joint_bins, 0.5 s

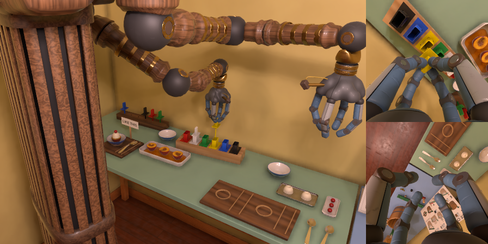R joints -19 82 87 111 -83 -96 -96, 554 -548 470, 0 0 -100, 100 9 0, 55, tips 0 -37 179, 27 0 179, 0 37 179, -27 0 179. L joints -55 55 86 81 -55 -88 0, 720 108 214, 0 0 -100, -90 -43 0, 17, tips 0 16 178, 12 0 178, 0 -20 178, -12 -1 178. Torso joints 588. Base. Camera -351 -918 898, 57 70 -43, 78 -63 1

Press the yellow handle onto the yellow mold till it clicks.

128 128 128 128 128 128 128 72 128 128 128 128 128 128 128 128 128 128 128 128 131 123 135 115 133 142 135 3 128 135 136 137 128 139 128 118 140 119 128 140 128 128 128 128
